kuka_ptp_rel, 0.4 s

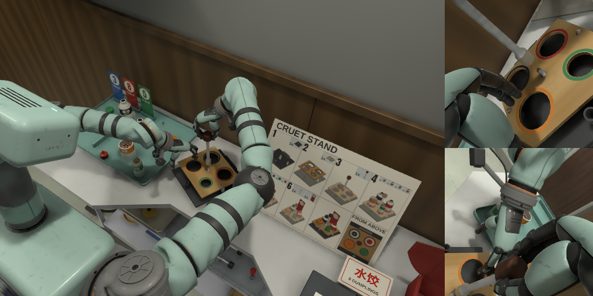R joints 88 30 -58 58 143 -99 -36, 554 -11 1012, 1 0 -100, -34 94 0, 22, tips 13 20 105, 18 55 106, 4 55 105. L joints 65 44 -65 107 63 -78 77, 513 58 882, 0 0 -100, -91 42 0, 70, tips 12 2 105, 18 -80 105, 3 -81 105. Torso joints 246. Base. Camera -34 -464 1765, 56 38 -74, 56 -83 0

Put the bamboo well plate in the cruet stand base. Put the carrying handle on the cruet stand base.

R: PTP_REL {A1 -0.62, A2 -0.24, A3 -0.02, A4 -0.05, A5 -0.63, A6 0.48, A7 -0.54}
R: GRIP(7.2)
L: PTP_REL {A1 0.01, A2 -0.03, A3 0.00, A4 0.03, A5 0.02, A6 -0.06, A7 0.07}
